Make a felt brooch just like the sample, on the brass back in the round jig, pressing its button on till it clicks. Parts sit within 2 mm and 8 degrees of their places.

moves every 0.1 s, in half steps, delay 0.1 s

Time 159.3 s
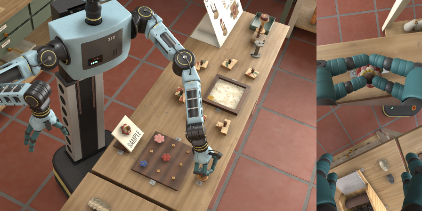C548 R424794475500600500580500560112t519434631i519566631m481566631r481434631e363771505 L583861490536590475443500418000t519506609i519493608m481488607r481512607e550787575

L501500502
hold
hold
Li500501499
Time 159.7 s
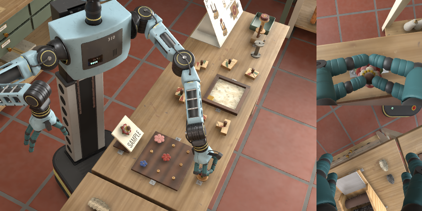C548 R425794475500600500580500560112t519434631i519566631m481566631r481434631e363771505 L583861489536590475443500418000t519506609i519493608m481488607r481512607e550786575

hold
hold
L500500503500500500500
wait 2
Li500502499
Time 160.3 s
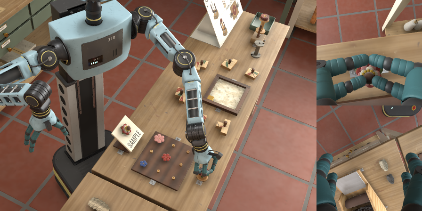C548 R425794474500600500580500560112t519434631i519566631m481566631r481434631e363771506 L582861489536590475443500418000t519506609i519493608m481488608r481512608e551786575

Lt500500499i500501499r500499500
Lt500506501i500496501m500498501r500503501
Lt500513501i500488501m500491501r500509501
Lt500517500i500484500m500488501r500512501
Lt500513500i500487500m500488501r500510501
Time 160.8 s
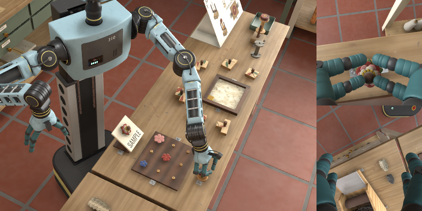C548 R425794474500600500580500560112t519434631i519566631m481566631r481434631e363771506 L582861489536590475443500418018t519517609i519484609m481482609r481518609e550786575

Lm500493501
Lt500502500m500498500
hold
L501494504
L501482504
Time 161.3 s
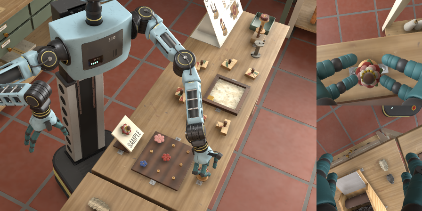C548 R425793474500600500580500560112t519434631i519566631m481566631r481434631e363771506 L582861489536590475443500418032t519524609i519476609m481476609r481524609e551786575

L499464506499500498500
L498438507
L491416512
L481400522
